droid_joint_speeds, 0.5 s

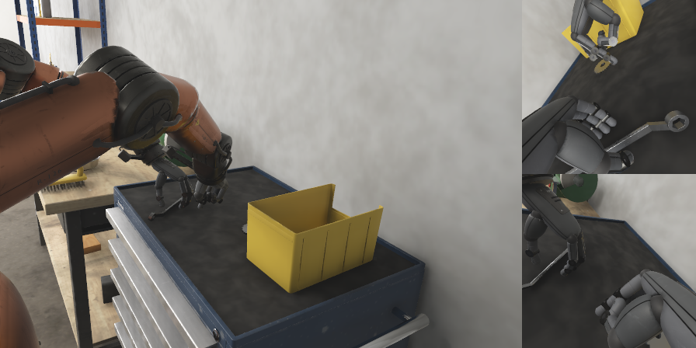R joints -24 73 8 62 -12 22 9, 559 229 56, -24 27 -93, 86 51 -7, 0, tips 17 37 68, 14 40 105, 5 37 62, -8 34 56. L joints 54 55 38 78 -11 41 -66, 533 344 19, -9 -15 -98, -78 63 -3, 37, tips 13 -15 104, 17 -64 105, 3 -65 106, -11 -65 102. Torso joints 230. Camera 181 -563 455, 53 78 -34, 84 -54 6

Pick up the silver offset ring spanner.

[-0.48, 0.09, -0.90, -0.09, -0.02, -0.11, 0.73, 1.00, 0.000, 0.000, 0.000, 0.000, 0.000, 0.000, 0.000, 0.000, 0.000, 0.000, 0.000, 0.000, -0.13, 0.17, 0.00, -0.43, -0.08, 0.44, -0.21, 0.54, 0.000, 0.000, 0.000, 0.000, 0.000, 0.000, 0.000, 0.000, 0.000, 0.000, 0.000, 0.000, 0.000]
